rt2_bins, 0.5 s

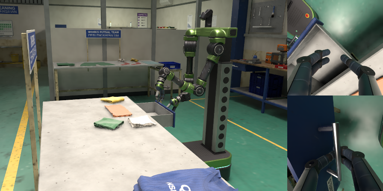R 410 17 689, 55 0 -84, -84 0 -55, 0, tips 0 1 141, 12 3 145, -12 3 145. L 580 215 877, 0 0 -100, 77 64 0, 26, tips 0 22 145, 12 -21 147, -12 -21 146. Base. Camera 1425 2235 1441, -32 -92 -23, -95 33 1

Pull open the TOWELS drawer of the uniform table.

0 110 128 127 127 144 128 255 128 128 128 128 128 128 128 128 128 128 128 128 128 128 128 201 128 128 128 128 128 128 128 128 128 128 128 128
